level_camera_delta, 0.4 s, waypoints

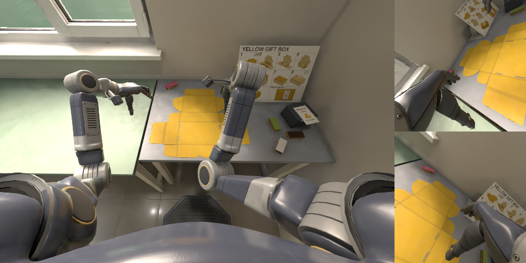R 118 437 424, 0 100 0, 0 0 100, 96, tips 15 -12 123, 21 106 124, 4 106 125, -13 107 122, -28 104 102. L -258 476 442, 5 100 8, -60 9 -79, 96, tips 15 12 123, 21 -106 124, 4 -106 125, -13 -107 122, -28 -104 102. Base. Head 0 58. Camera 645, 0 85 53, 100 0 0

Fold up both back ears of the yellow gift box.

R500500500500500500500 L595547563519546476500 B500500500
